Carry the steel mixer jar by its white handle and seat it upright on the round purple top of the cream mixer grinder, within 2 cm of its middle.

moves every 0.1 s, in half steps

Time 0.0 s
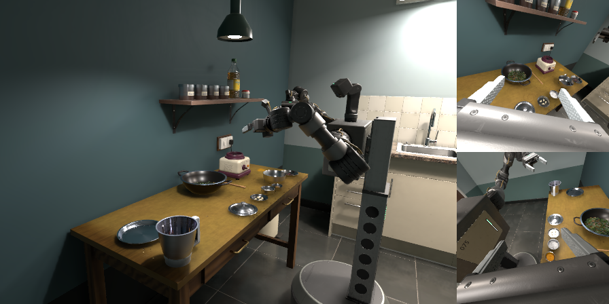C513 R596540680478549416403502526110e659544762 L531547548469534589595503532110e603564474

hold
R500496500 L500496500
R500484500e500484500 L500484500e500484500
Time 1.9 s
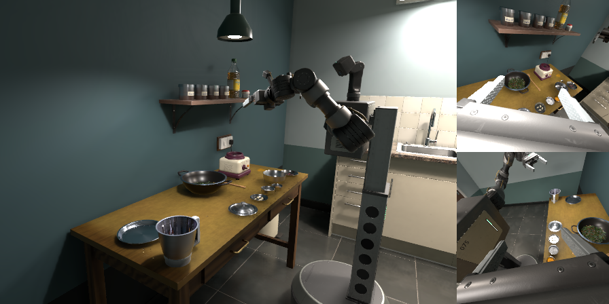C513 R596513680478549416403502526110e659517762 L531520548469534589595503532110e603536474

hold
L490508495499494498496
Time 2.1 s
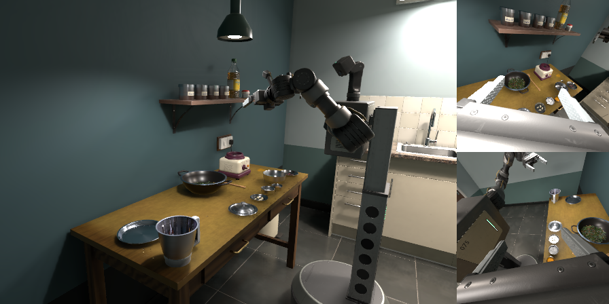C513 R596513680478549416403502526110e659517762 L531520548469534589595503532110e603536474

L475518489500486497493
L455532481500476494500
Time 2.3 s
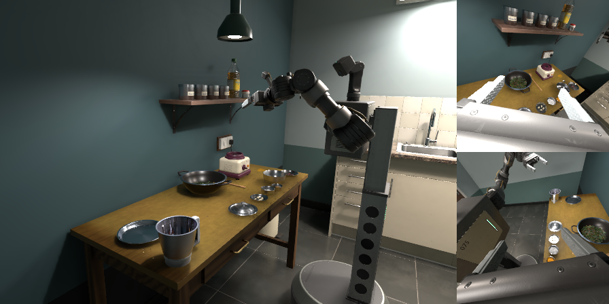C513 R596513680478549416403502526110e659517762 L529521547465535587593502536108e604537474

L440542472499470493491
L430550467499464490500
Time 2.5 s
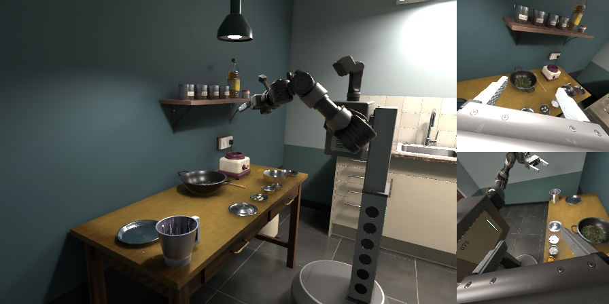C513 R596513680478549416403502526110e659517762 L523525545458535583589500545099e604537474

L428552467499460490496
L428554467499460490500
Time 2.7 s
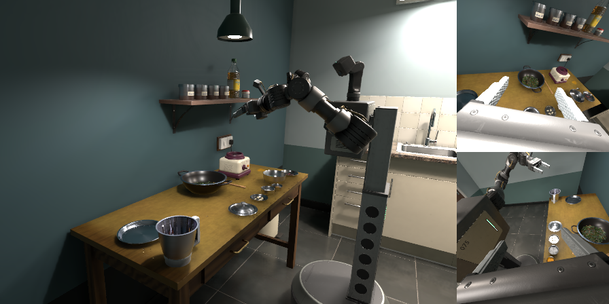C513 R596513680478549416403502526110e659517762 L518529542451537579585497553095e605537474

L432554466498460491497
L435554466498460491500e491508502
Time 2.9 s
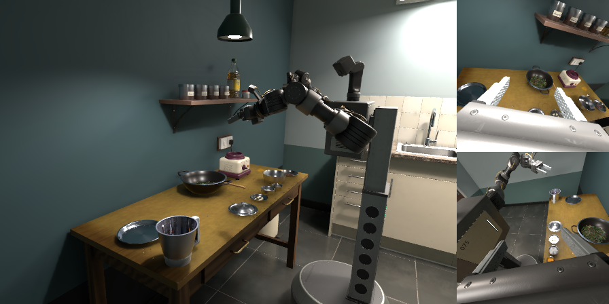C513 R596513680478549416403502526110e659517762 L509536538440539570574494567092e605537474

L436554468499458490496
L437554469499458490500
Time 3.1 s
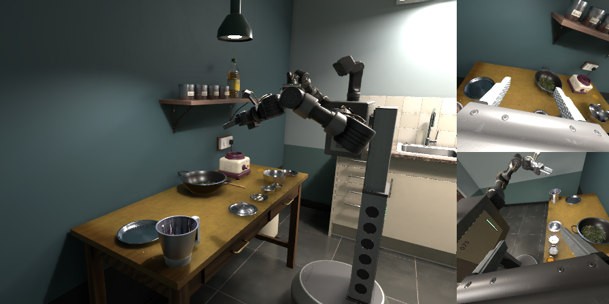C513 R596513680478549416403502526110e659517762 L503541535433542561564492576088e604538474

L439556468499458490497
L443556467498460491500
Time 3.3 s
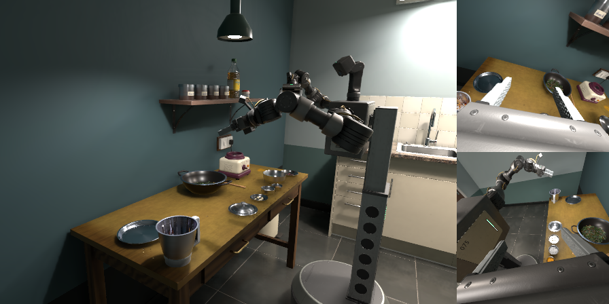C513 R596513680478549416403502526110e659517762 L498545532428544554556491583085e602538475

L447554469498460491496
L451554470499460490500
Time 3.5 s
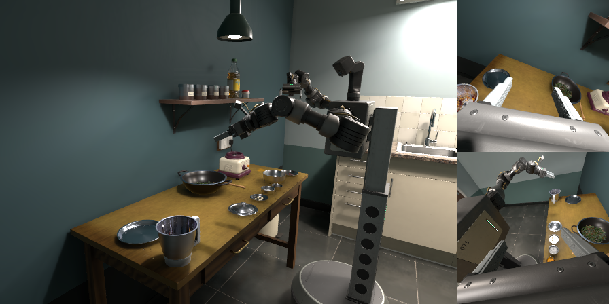C513 R596513680478549416403502526110e659517762 L491552528422547541541489591081e600537475

L454554471499458490496
L457556471499458490500
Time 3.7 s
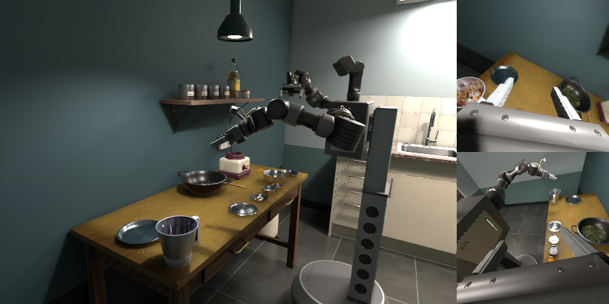C513 R596513680478549416403502526110e659517762 L488556526419549533531488594077e597537476

L461554473497460490497
L467556473498460488500
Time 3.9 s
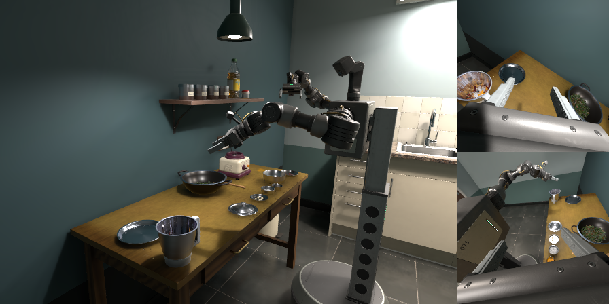C513 R596513680478549416403502526110e659517762 L483563522417553518513488598074e593536478

L471554475499460490496
L477556475499460490500
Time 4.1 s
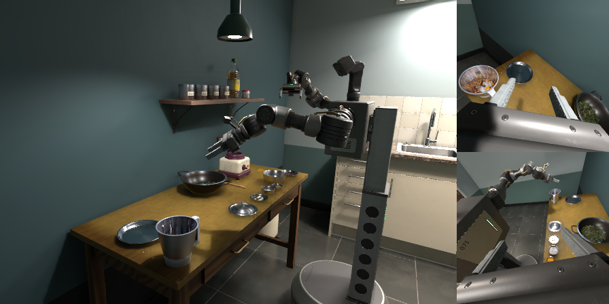C513 R596513680478549416403502526110e659517762 L480569520417556507500488599070e588535480

L482554479498460491497
L489554481498460491500
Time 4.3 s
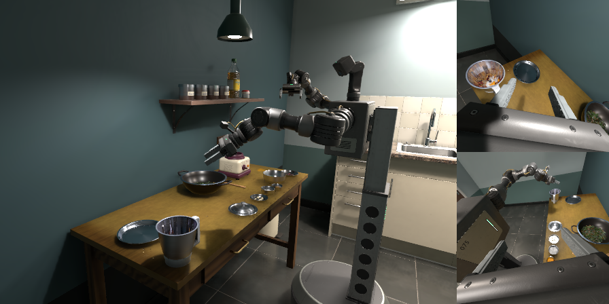C513 R596513680478549416403502526110e659517762 L478574518419559495486488598067e583535482

L496554483498460491496
L503556485498460488500
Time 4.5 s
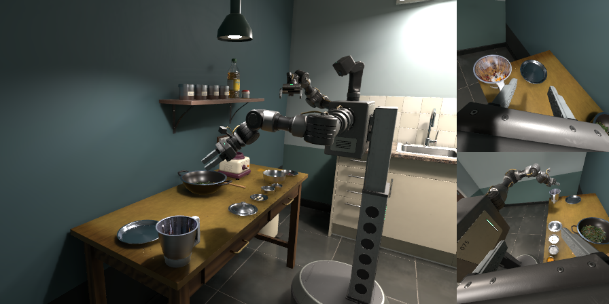C513 R596513680478549416403502526110e659517762 L477578516421560487475489596063e578535485

L510554487498460488496
L512554487498460488500
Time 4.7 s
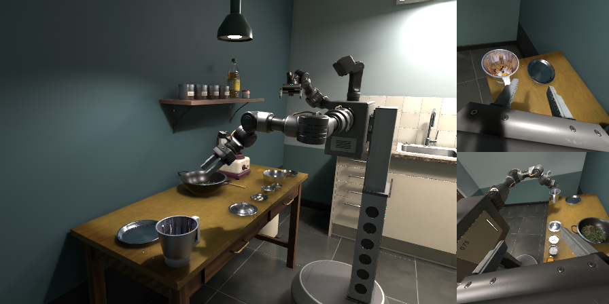C513 R596513680478549416403502526110e659517762 L478585514428564474459491591059e572535489

L514554488499460490497
L515556490499460490500
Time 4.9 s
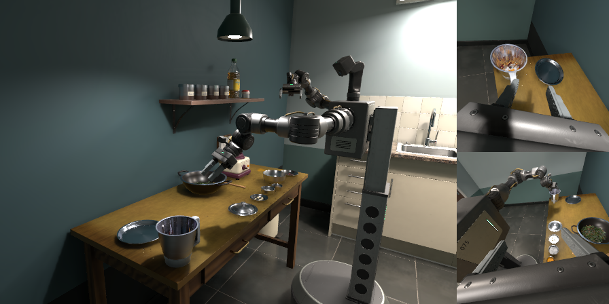C513 R596513680478549416403502526110e659517762 L479589513432565466450493586056e566536493

L515556490499460490496e438508557
L515564487498458488500e435500563
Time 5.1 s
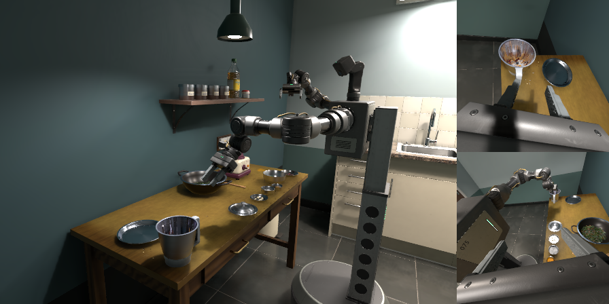C513 R596513680478549416403502526110e659517762 L481597512442568456436495577052e560538498

L510570481499460490500e442494562
L501580476499468493500e456502553
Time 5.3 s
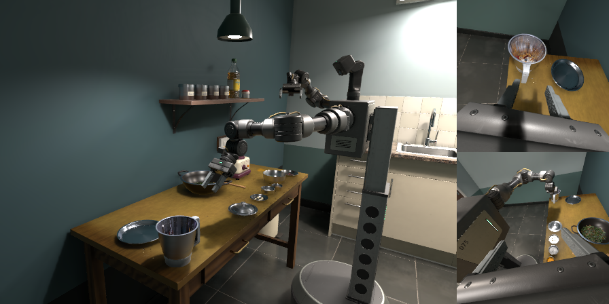C513 R596513680478549416403502526110e659516762 L482601511449569449428497569052e554537504

L491582468499478496500e473518539
L488570471499488496500
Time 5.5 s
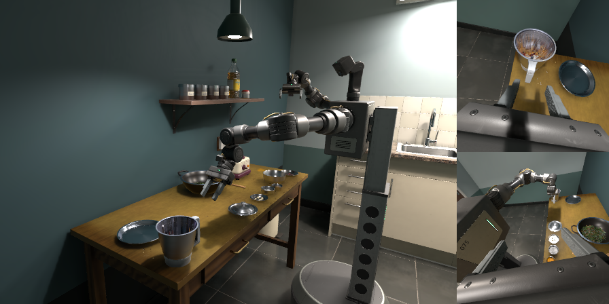C513 R596513680478549416403502526110e659517762 L481609509455570444421499562052e551538509

L491550476
L494524490
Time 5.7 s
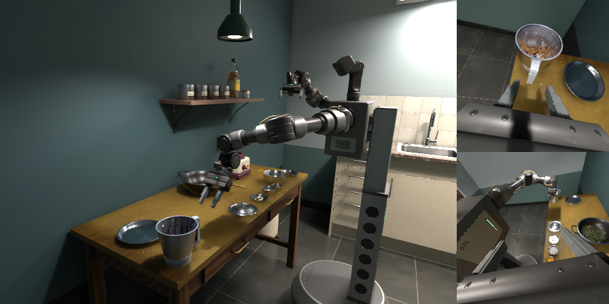C513 R596513680478549416403502526110e659517762 L480617505459571443419500559052e550540510

hold
hold
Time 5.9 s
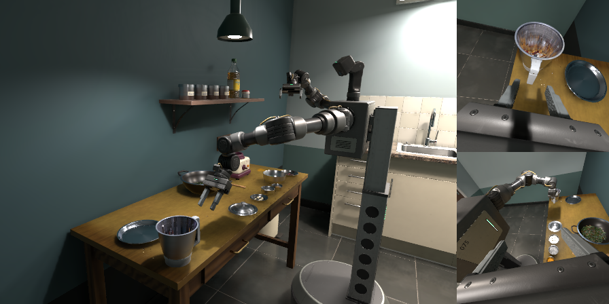C513 R596513680478549416403502526110e659517762 L479618505458571443419500559052e550541510

hold
L500500500
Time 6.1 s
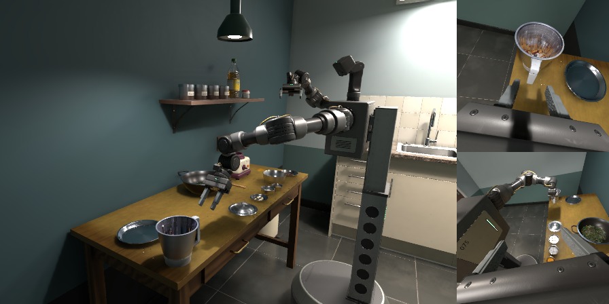C513 R596513680478549416403502526110e659517762 L479618505458571443419500559052e550541510

hold
hold
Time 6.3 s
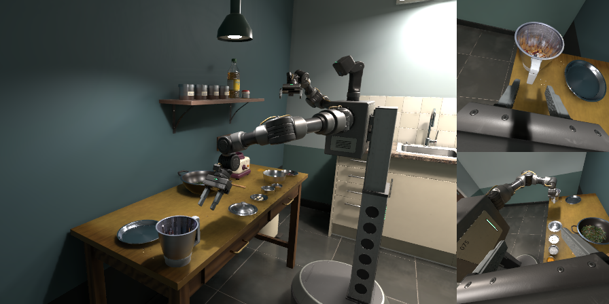C513 R596513680478549416403502526110e659517762 L479618505458571443419500559052e550541510

L494510490
L485524479
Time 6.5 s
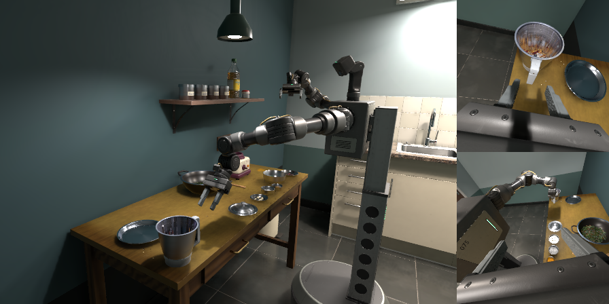C513 R596513680478549416403502526110e659517762 L479619504458571443419500559052e550541510

L477538467
L473544462
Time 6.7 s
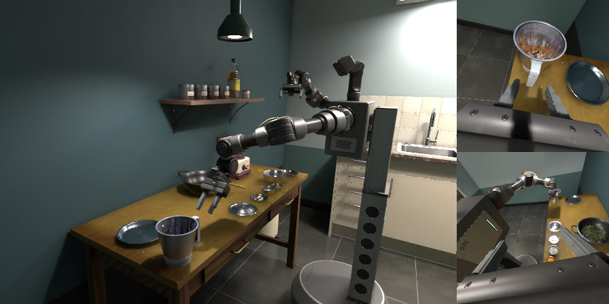C513 R596513680478549416403502526110e659517762 L477622501458571443419500559052e550542511

L473542462
L474538467
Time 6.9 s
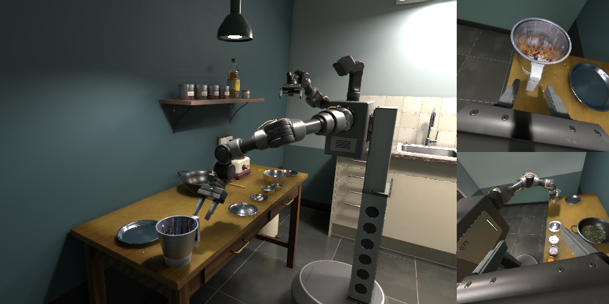C513 R596513680478549416403502526110e659517762 L475626498459571443419500559052e549544512

L477536470
L480536470
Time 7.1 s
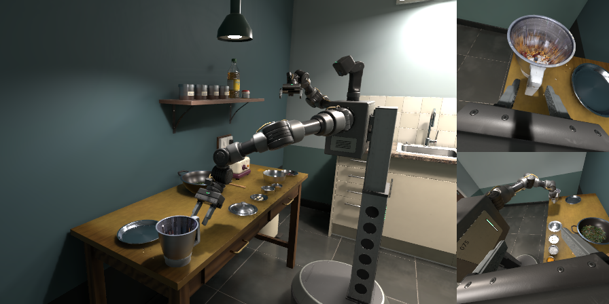C513 R596513680478549416403502526110e659517762 L472630495459571443419500559052e548546513

L478536471
L478536471
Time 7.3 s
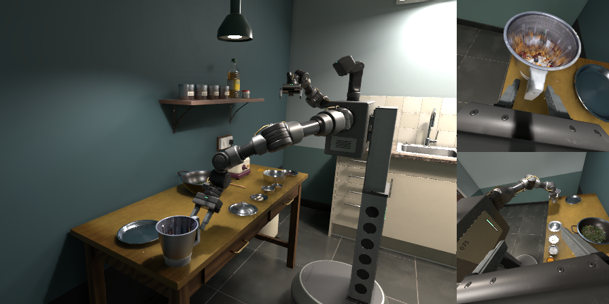C513 R596513680478549416403502526110e659517762 L470634491459571443419500559052e547549515

L481534474
L486526480
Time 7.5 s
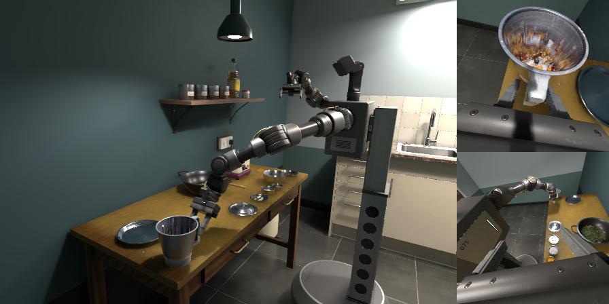C513 R596513680478549416403502526110e659517762 L468637489459571443419500559052e546552518

L493514488
hold
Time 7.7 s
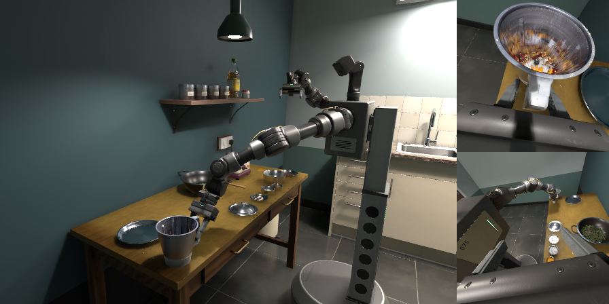C513 R596513680478549416403502526110e659517762 L467639487459571443419500559052e546553519

hold
L501498502500500500460
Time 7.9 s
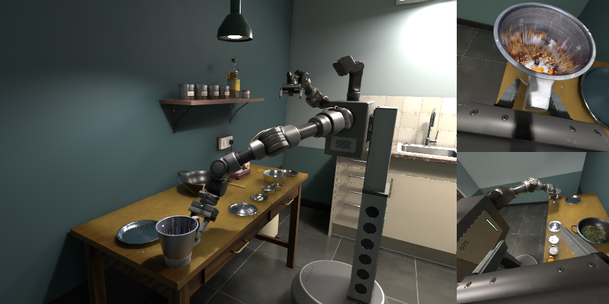C513 R596513680478549416403502526110e659517762 L467640487458571443419500559052e546553519

L500498500500500500460
L498500501500500500460
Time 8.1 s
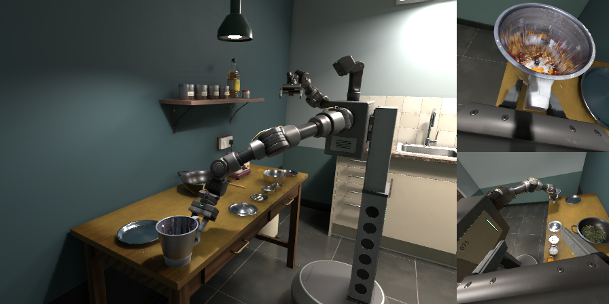C513 R596513680478549416403502526110e659517762 L467639487458571443419500559042e546553519

L500500500500500500465
hold
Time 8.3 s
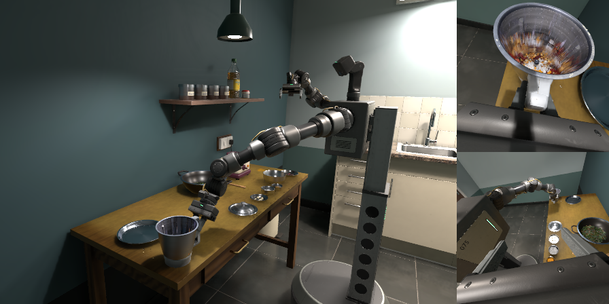C513 R596513680478549416403502526110e659517762 L466639487458571443419500559023e546553519

hold
hold
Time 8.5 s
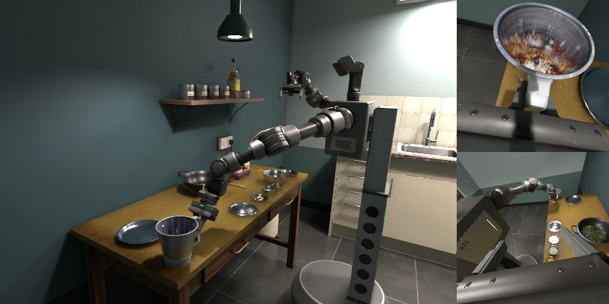C513 R596513680478549416403502526110e659517762 L466639487458571443419500559023e546553519

hold
hold
